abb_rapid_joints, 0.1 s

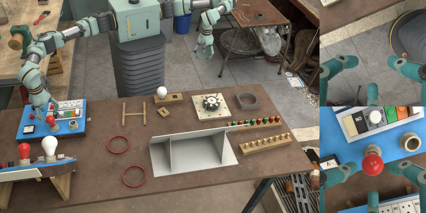R joints 105 68 -101 57 -126 117 103, 472 -627 973, 0 0 -100, 89 46 0, 52, tips 0 -34 147, 30 17 146, -29 18 146. L joints 114 60 -102 122 -112 113 -71, 392 291 1005, -1 1 -100, -10 -100 -1, 50, tips 0 33 147, 29 -16 147, -28 -16 146. Torso joints 323. Base. Camera 1442 -453 1903, -62 28 -73, 40 92 1
T_ROB_R: MoveAbsJ [104.9,67.9,-101.1,57.2,-125.8,116.5,102.8], vmax, fine, tool0;
T_ROB_R: g_MoveTo 52.0;
T_ROB_R: Set_thumb [0.0,-34.1,147.0];
T_ROB_R: Set_index [29.6,16.5,146.1];
T_ROB_R: Set_middle [-29.1,17.7,146.1];
T_ROB_L: MoveAbsJ [114.3,60.1,-101.8,122.3,-111.7,112.9,-71.5], vmax, fine, tool0;
T_ROB_L: g_MoveTo 49.7;
T_ROB_L: Set_thumb [0.0,33.0,146.8];
T_ROB_L: Set_index [28.6,-16.5,147.0];
T_ROB_L: Set_middle [-28.2,-16.3,146.3];
Set_torso [323.2];
Set_base [0.0,0.0,0.0];

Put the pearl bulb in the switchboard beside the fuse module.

T_ROB_R: MoveAbsJ [105.0,67.7,-101.2,56.8,-125.8,116.7,102.5], vmax, fine, tool0;
T_ROB_R: g_MoveTo 52.7;
T_ROB_R: Set_index [30.1,16.4,146.0];
T_ROB_R: Set_middle [-28.6,17.9,146.1];
T_ROB_L: g_MoveTo 49.4;
T_ROB_L: Set_thumb [0.0,32.8,147.0];
T_ROB_L: Set_index [28.0,-16.0,146.8];
T_ROB_L: Set_middle [-28.0,-16.2,146.9];
Set_base [-0.1,-0.2,0.0];
